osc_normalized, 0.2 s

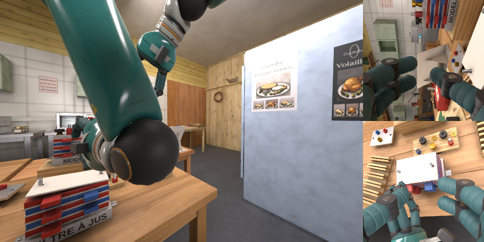R 512 128 357, 29 61 -74, 58 -73 -37, 30, tips 0 -24 145, 12 23 147, -12 23 146. L 473 232 239, 58 81 -7, -7 -4 -100, 14, tips 0 16 145, 12 -15 147, -12 -15 147. Base. Head 1 1. Camera 198 1 293, 100 1 -3, 1 -100 0

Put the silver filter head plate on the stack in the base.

[0.000, 0.000, 0.000, 0.000, 0.000, 0.000, 0.52, 0.000, 0.000, 0.000, 0.000, 0.000, 0.000, 0.000, 0.000, 0.000, 0.000, 0.000, 0.000, 0.000, 0.000, 0.000, 0.78, 0.000, 0.000, 0.000, 0.000, 0.000, 0.000, 0.000, 0.000, 0.000, 0.011, 0.004, 0.000, 0.000, 0.000]
